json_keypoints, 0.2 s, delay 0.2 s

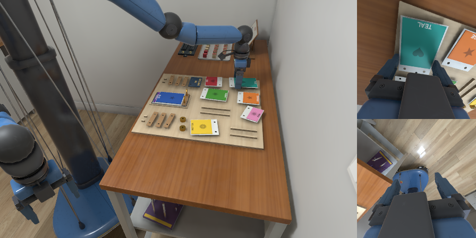R 474 -165 90, 0 0 -100, 0 -100 0, 94. L 368 721 35, 0 0 -100, 66 -75 0, 89. Base. Camera 940 -117 626, -60 48 -64, 66 75 -5
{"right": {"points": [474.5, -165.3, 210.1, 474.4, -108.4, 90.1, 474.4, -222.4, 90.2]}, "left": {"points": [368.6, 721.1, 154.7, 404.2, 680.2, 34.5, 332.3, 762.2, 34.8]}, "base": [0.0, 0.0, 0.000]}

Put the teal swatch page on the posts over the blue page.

{"right": {"points": [474.3, -165.8, 210.1, 474.3, -108.8, 90.1, 474.3, -222.8, 90.1]}, "left": {"points": [351.2, 673.5, 192.6, 400.1, 655.7, 72.6, 302.2, 691.3, 72.6]}, "base": [-0.1, 0.0, 0.000]}
